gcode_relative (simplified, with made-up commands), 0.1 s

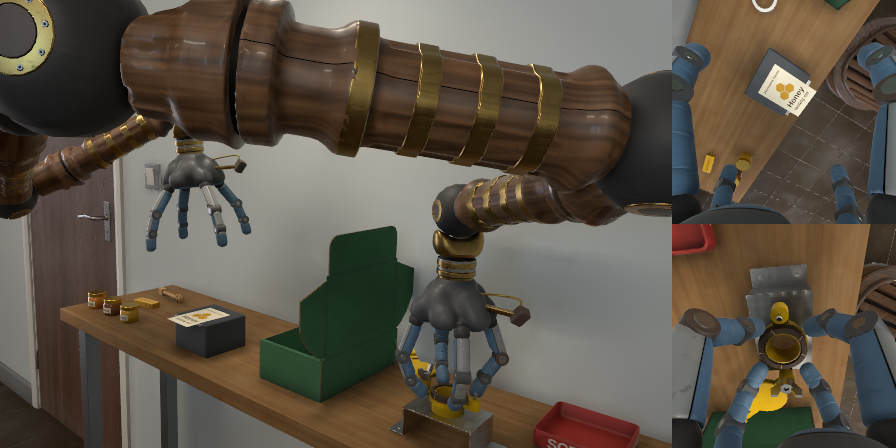R 632 -104 940, 0 0 -100, -84 54 0, 65, tips 0 -43 179, 43 0 179, 0 42 179, -42 0 179. L 423 462 1110, 9 -8 -99, 5 -99 9, 195, tips 0 110 179, 110 0 179, 0 -110 179, -110 0 179. Base. Camera 31 -684 1317, 54 83 -15, 84 -54 3

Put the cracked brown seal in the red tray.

T1 G91 G1 X0.2 Y-0.3 Z-1.7 A0.0 B0.0 C0.0 S65.1
